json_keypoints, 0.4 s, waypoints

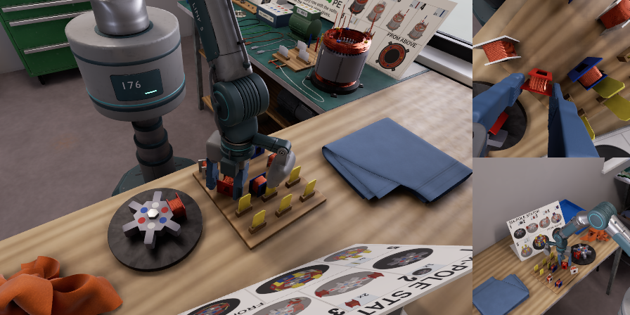R 621 157 842, 0 0 -100, 69 72 0, 47. Camera 994 7 1358, -65 26 -71, 34 94 3
{"arm": {"points": [620.8, 157.6, 961.9, 597.6, 133.2, 841.9, 643.8, 181.7, 841.8]}}

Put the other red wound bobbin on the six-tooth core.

{"arm": {"points": [622.2, 151.3, 1032.4, 601.2, 130.1, 912.4, 643.4, 172.9, 912.5]}}
